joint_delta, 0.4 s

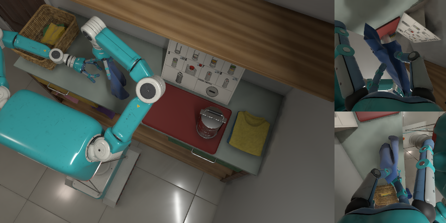R joints 122 50 -70 92 125 -105 -48, 380 -108 384, 1 0 -100, -55 83 0, 0, tips 0 -5 123, 83 0 119, 0 3 123, -83 0 119. L joints 85 62 -91 125 -20 0 31, 399 11 174, 15 -93 -33, 94 24 -26, 28, tips 0 21 123, 96 0 108, 0 -21 123, -96 0 109. Torso joints 379. Base. Camera -44 -583 1330, 31 14 -94, 40 -92 0

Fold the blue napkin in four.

R496498506502496495396501t500526479i502500499m500465465r498500499 L484484510490502492502501t500500501i500500500m500500500r500500500
